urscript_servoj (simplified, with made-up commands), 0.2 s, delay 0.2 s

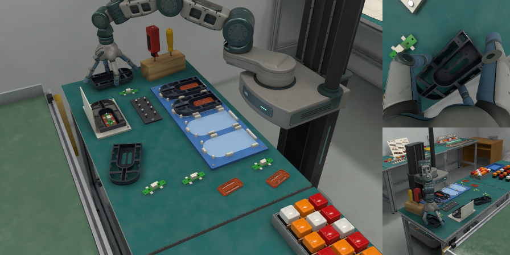R joints 64 -25 64 50 0 66 52, 548 -477 832, 0 0 -100, 0 -100 0, 92, tips 0 -55 157, 112 0 148, 0 56 157, -112 0 148. Torso joints 580. Base. Camera 913 941 1675, -37 -69 -62, -88 47 -1
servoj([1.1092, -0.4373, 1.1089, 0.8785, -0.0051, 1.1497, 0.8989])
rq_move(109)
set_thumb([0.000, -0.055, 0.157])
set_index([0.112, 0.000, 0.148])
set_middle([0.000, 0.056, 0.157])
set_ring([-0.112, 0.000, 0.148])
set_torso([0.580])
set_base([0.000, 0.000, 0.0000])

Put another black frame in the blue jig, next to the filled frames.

servoj([1.1415, -0.4869, 0.9884, 0.8902, -0.0050, 1.2608, 0.8654])
rq_move(133)
set_thumb([0.000, -0.040, 0.155])
set_index([0.105, 0.000, 0.153])
set_middle([0.000, 0.033, 0.153])
set_ring([-0.105, 0.000, 0.153])
set_torso([0.579])
set_base([0.000, 0.000, -0.0004])
